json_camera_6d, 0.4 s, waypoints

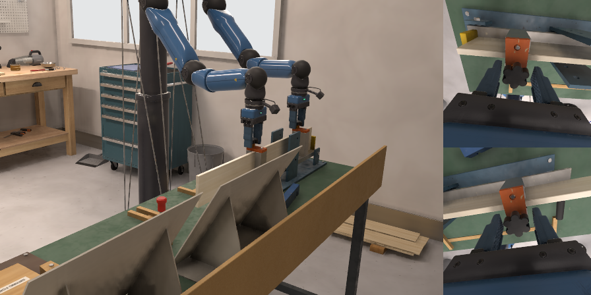R 108 -19 1638, -3 96 28, -55 22 -81, 52. L 307 -95 1926, -3 96 28, -64 20 -74, 52. Base. Camera 634, 3 -96 -28
{"right": {"position": [0.108, -0.019, 1.638], "rotation": [0.834, 0.181, -0.521, -0.550, 0.217, -0.806], "gripper": 0.052}, "left": {"position": [0.307, -0.095, 1.926], "rotation": [0.767, 0.205, -0.608, -0.641, 0.198, -0.742], "gripper": 0.052}, "base": [0.000, 0.000, 0.000]}

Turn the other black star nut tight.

{"right": {"position": [0.108, -0.019, 1.639], "rotation": [0.999, 0.023, 0.041, 0.033, 0.284, -0.958], "gripper": 0.052}, "left": {"position": [0.308, -0.095, 1.926], "rotation": [0.996, 0.056, -0.067, -0.080, 0.279, -0.957], "gripper": 0.052}, "base": [0.000, 0.001, 0.000]}
